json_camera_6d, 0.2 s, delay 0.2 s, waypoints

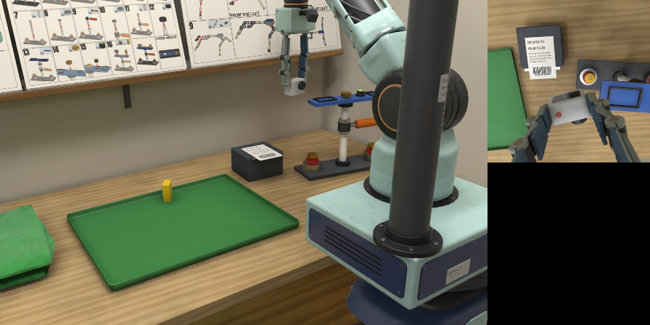R 139 -235 1329, 2 93 36, 77 -25 59, 51. Base. Camera 568, -2 -93 -36
{"arm": {"position": [0.139, -0.235, 1.329], "rotation": [-0.641, -0.269, 0.718, 0.767, -0.247, 0.592], "gripper": 0.051}, "base": [0.000, 0.000, 0.000]}

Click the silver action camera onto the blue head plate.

{"arm": {"position": [0.211, -0.256, 1.352], "rotation": [-0.411, -0.324, 0.852, 0.911, -0.171, 0.374], "gripper": 0.041}, "base": [0.000, 0.000, 0.000]}
